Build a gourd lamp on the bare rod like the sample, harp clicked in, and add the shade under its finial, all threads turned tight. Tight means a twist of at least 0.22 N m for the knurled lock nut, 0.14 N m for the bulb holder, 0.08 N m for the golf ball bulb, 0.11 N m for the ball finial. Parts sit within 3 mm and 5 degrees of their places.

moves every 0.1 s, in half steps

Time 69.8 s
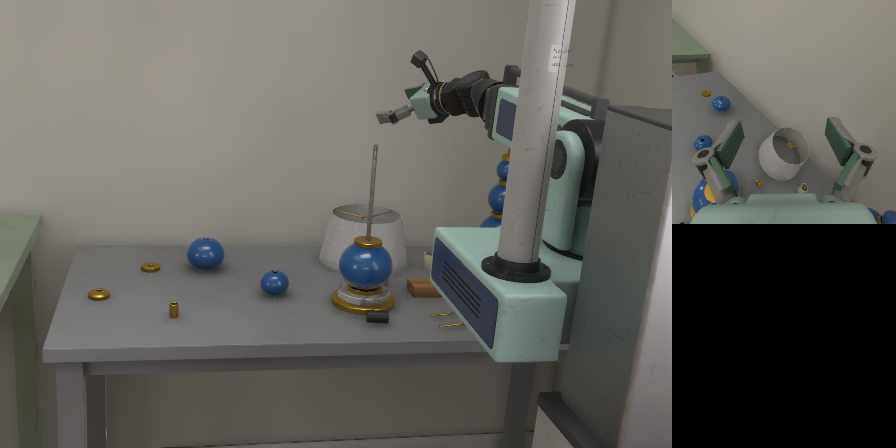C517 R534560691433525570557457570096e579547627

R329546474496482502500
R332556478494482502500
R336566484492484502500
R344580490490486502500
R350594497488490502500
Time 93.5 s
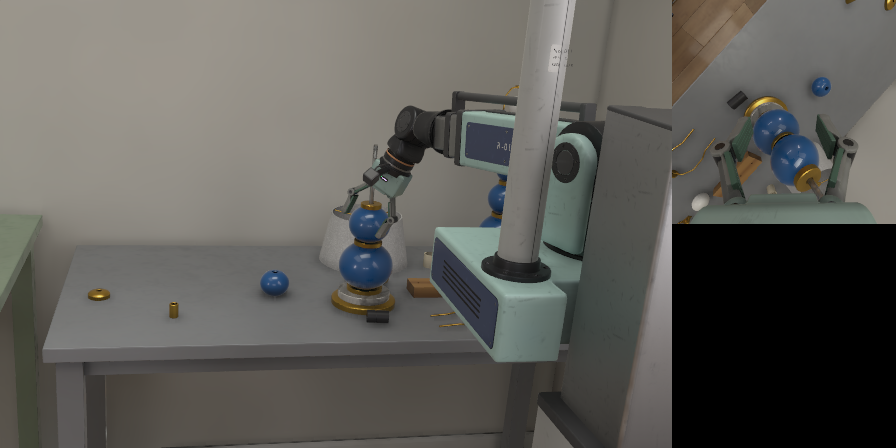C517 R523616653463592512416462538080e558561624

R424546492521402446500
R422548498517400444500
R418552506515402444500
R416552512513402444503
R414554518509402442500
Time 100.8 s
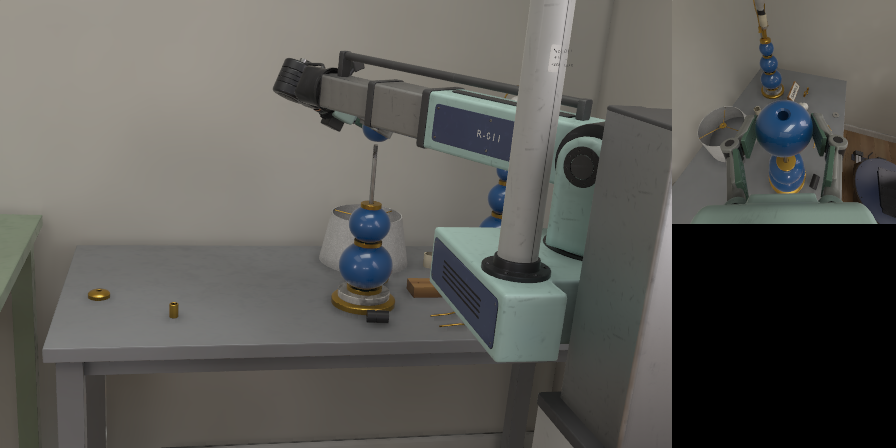C517 R529571679577544547552500415064e503546635

R500528500
R500536500
R500548500
R500568500
R500588500
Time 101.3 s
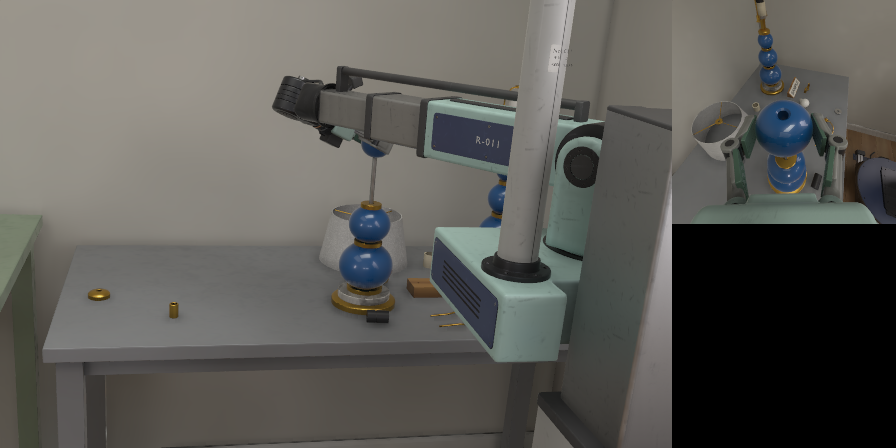C517 R529580679577543547552500415064e503554635

R500600500
R500604500
R502598500500500502500
R502586500
R502566500
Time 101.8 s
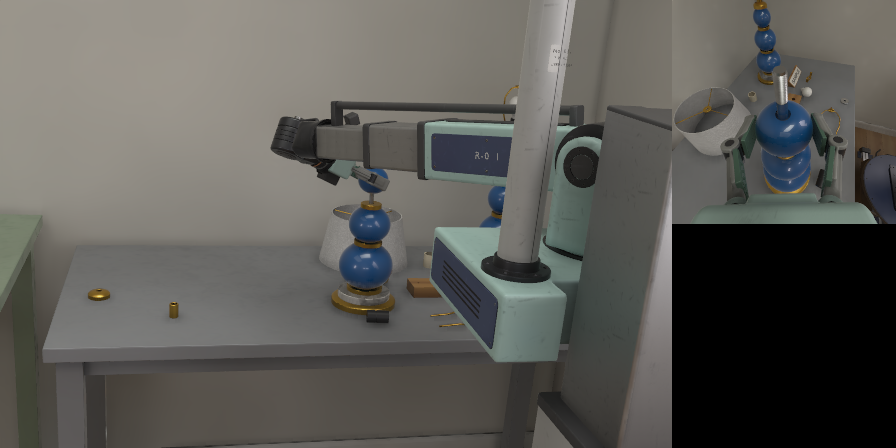C517 R529600679577543547552500415064e503571635

R502546500
R502526500
hold
hold
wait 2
R502500500500500500517
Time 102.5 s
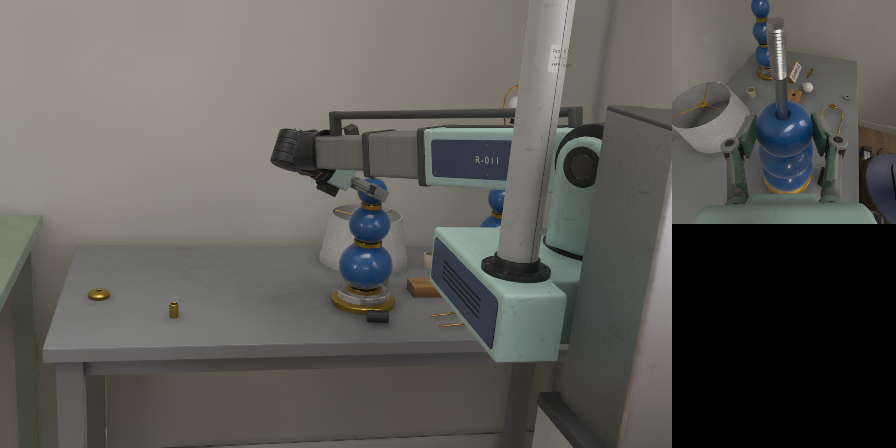C517 R529605679577544547552500415064e503576635

hold
hold
hold
hold
hold
R490494496
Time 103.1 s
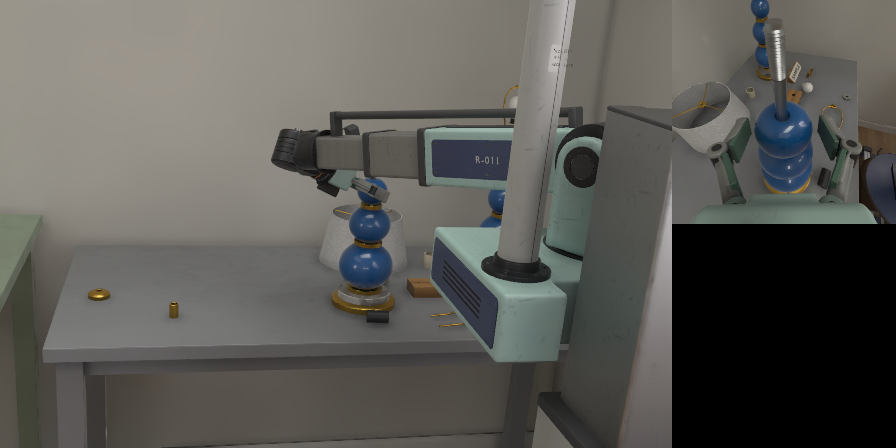C517 R530605679577544547552500415081e503576635

R476486487
R459480477498498502500
R443478471492496504500
R421490468482488510500
R391512467470474515500
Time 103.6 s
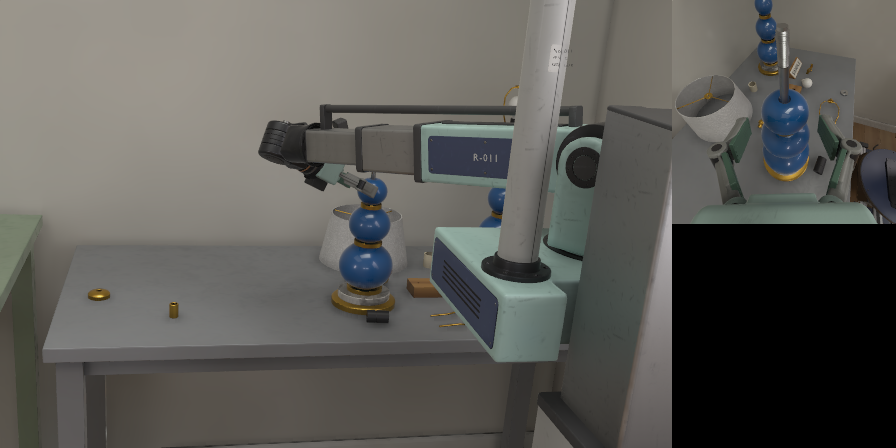C517 R521602675575547547554498416081e497571631

R365532469460464517495
R345548470456460519500
R337556474456460517491
R332558478456460517500
R332560480458460517497
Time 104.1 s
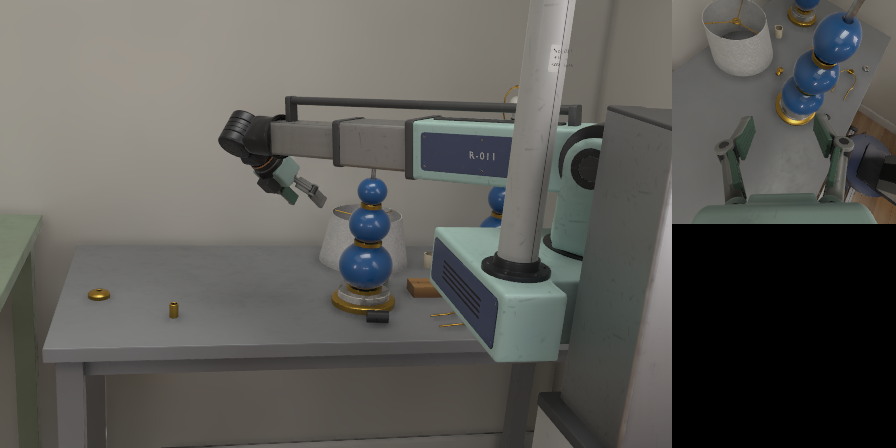C517 R491610668556569547575483436072e479569627

R334560484460460517500
R334562486462462515500
R334562488464464515497
R334564492464464515496
R334566492466466515500
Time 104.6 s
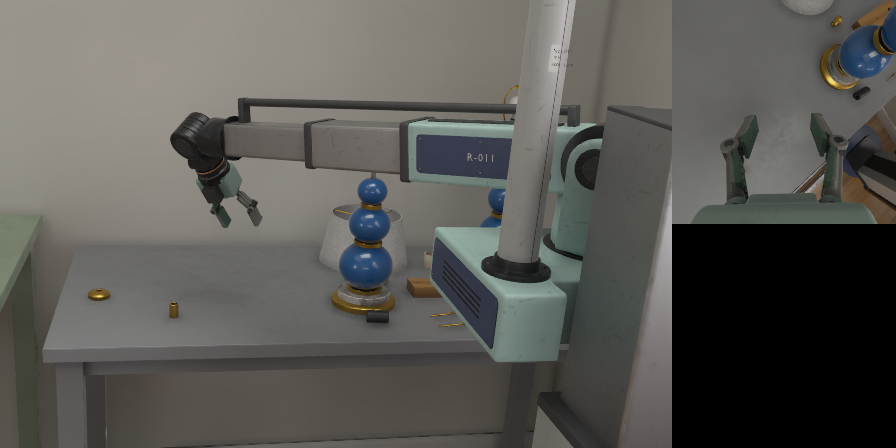C517 R457623665537585538590477464065e457572630

R336568496468466515500
R336570496468468515500
R338572498468468517500
R340574498470468517500
R342576500470470517500
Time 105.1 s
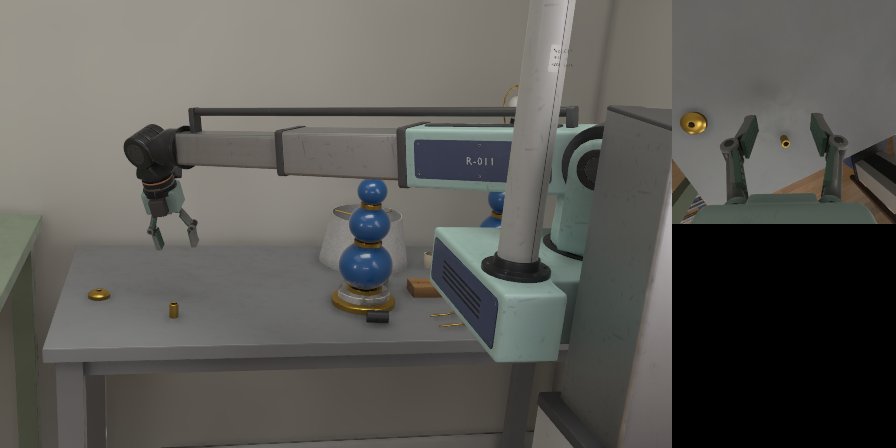C517 R424637664520595524598482490065e434580638

R342578502472470517500
R346578502472472517500
R354580503474474517500
R376574501476476517500
R404560502478480517500
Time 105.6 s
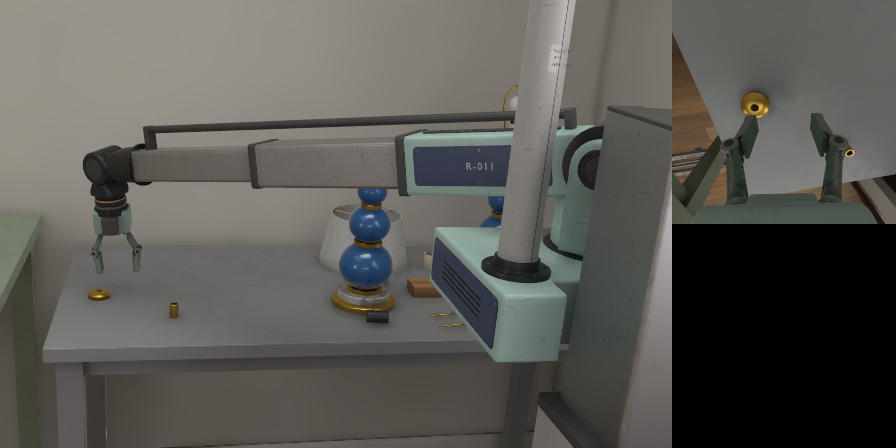C517 R393653664506600507599493512065e411592648

R438542503484484514500
R468524501
hold
hold
hold
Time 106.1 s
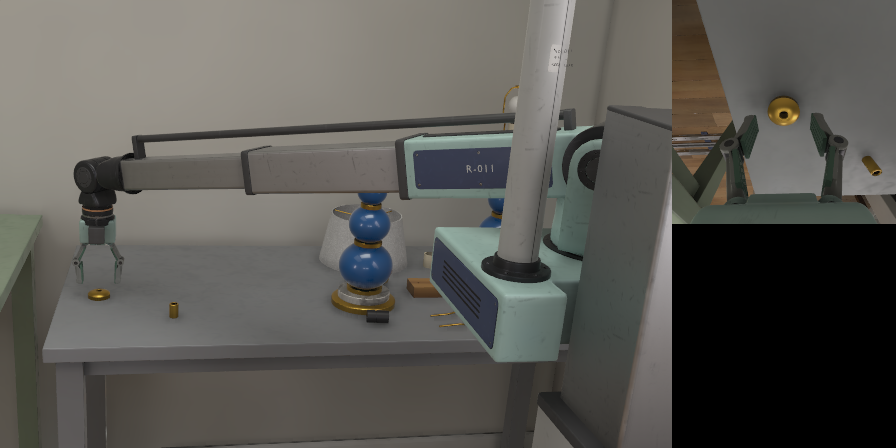C517 R385659664500600500598500520065e406597652

R500518500
R500536498
R500544498
R500538498
R500524500
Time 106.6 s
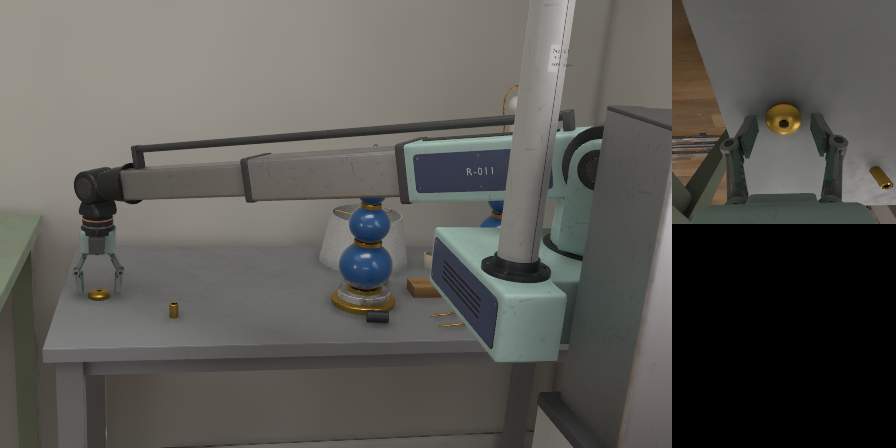C517 R385665664500600500598500520065e406602651

R500514500
hold
hold
R500500500500500500460
R500500500500500500460
R500500500500500500460
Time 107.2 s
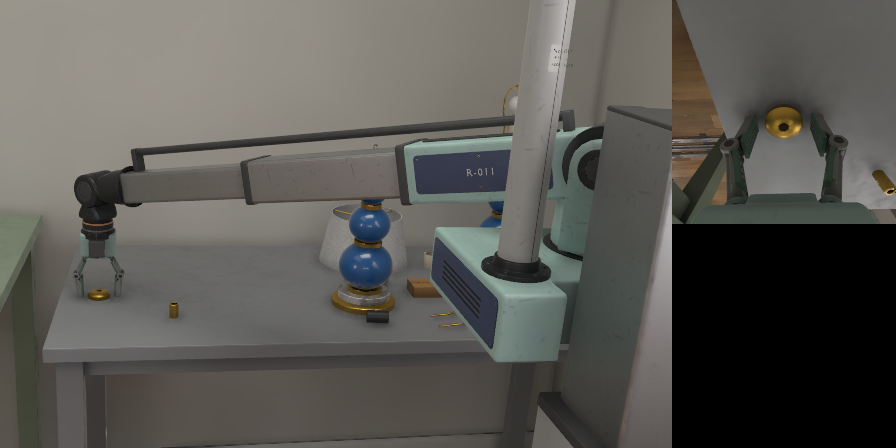C517 R385666664500600500598500520064e406604651

hold
R500500500500500500460
R500500500500500500490
R500500500500500500490
R500500500500500500490
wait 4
R500482500
R502464500
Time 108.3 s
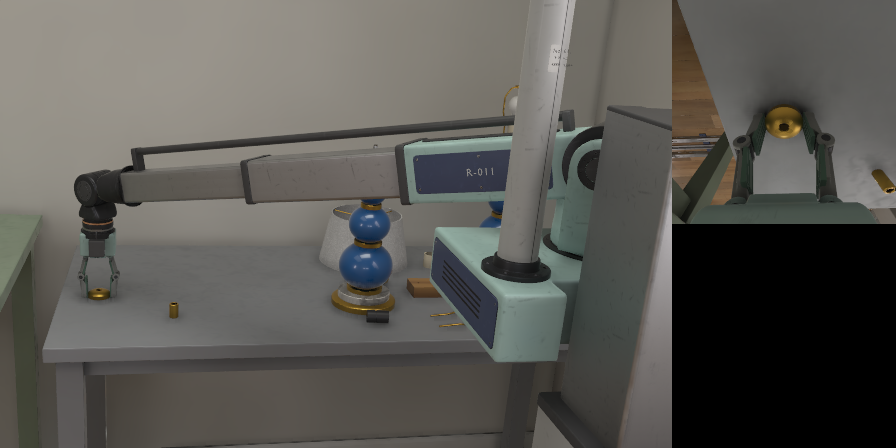C517 R385665664500600500598500520046e406603651

R512440502
R526424507
R554406513500498502500
R582392518
R606384520502496500500
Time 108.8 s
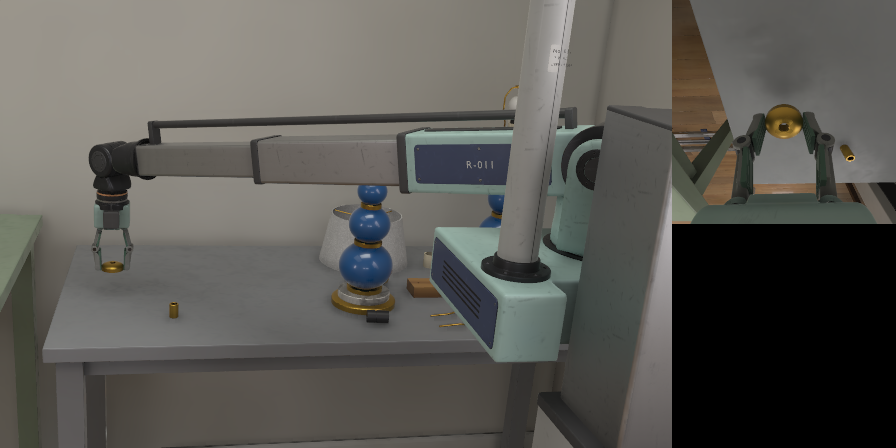C517 R395648666499600500598501520046e414589653

R616380521
R622384519502498500500
R626384519
R630388517
R630388517502498500500
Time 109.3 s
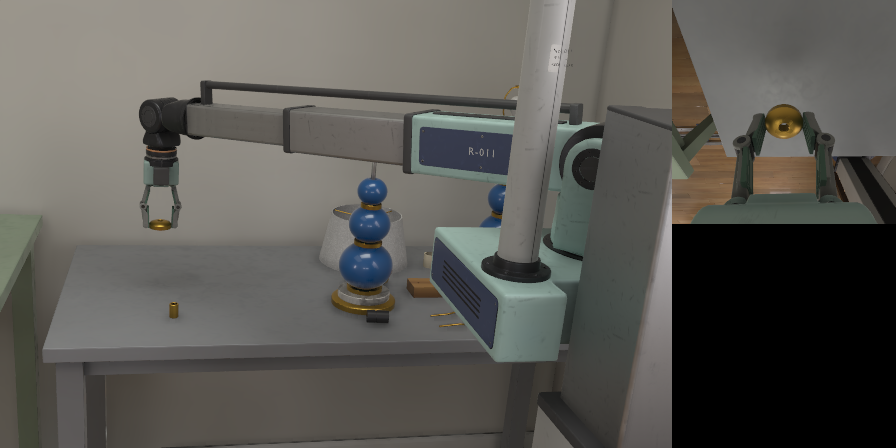C517 R420624670499600501598501521046e438567655

R632390515502498500500
R632392515
R634394513502500500500
R636398511502500500500
R638400509
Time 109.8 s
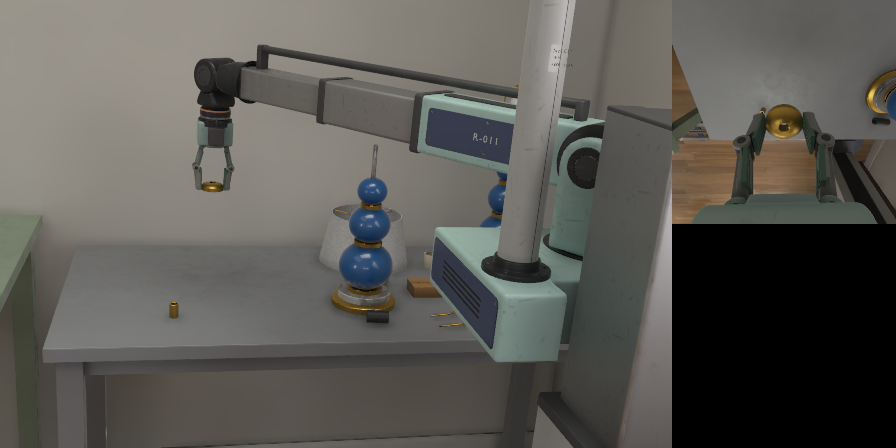C517 R447602674498600503597501522046e464548655

R642402509502500500500
R644406507
R646408507502500500500
R648412507
R650418505
